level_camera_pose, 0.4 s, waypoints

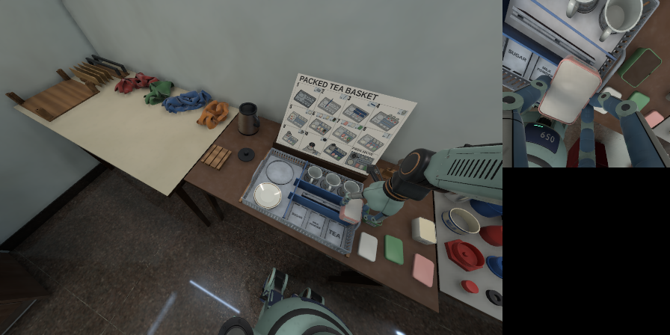R 366 542 177, 1 100 0, 91 -1 -42, 37, tips 0 -58 149, 8 7 147, -9 7 147. Base. Head 28 58. Camera 698, 0 85 53, 100 0 0
R592635294501600500591499458037t500500500i500500500m500500500 B500500500 E500500

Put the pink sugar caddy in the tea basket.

R562642297500600500589500454022t500510500i498493498m502493498
